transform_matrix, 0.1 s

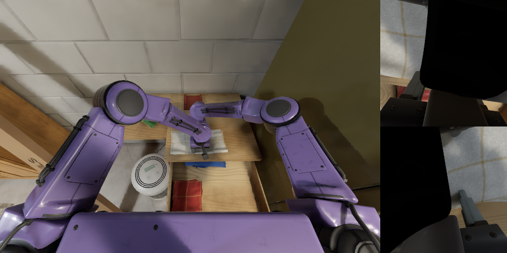R 546 -43 866, 0 0 -100, -4 100 0, 58. L 436 -48 867, 6 0 -100, 3 -100 0, 58. Base. Head 0 54. Camera 123 0 1529, 58 0 -81, 0 -100 0
right matrix: -0.999 -0.038 0.000 0.546 -0.038 0.999 -0.002 -0.043 0.000 -0.002 -1.000 0.866; gripper: 0.058
left matrix: 0.998 0.034 0.057 0.436 0.034 -0.999 0.003 -0.048 0.057 -0.001 -0.998 0.867; gripper: 0.058
base: 0.000 0.000 0.000
head: -0.001 0.949

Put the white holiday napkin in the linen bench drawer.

right matrix: -0.999 -0.038 0.000 0.547 -0.038 0.999 -0.002 -0.043 0.000 -0.002 -1.000 0.861
left matrix: 0.998 0.034 0.057 0.436 0.034 -0.999 0.002 -0.048 0.057 0.000 -0.998 0.863
head: -0.001 0.946
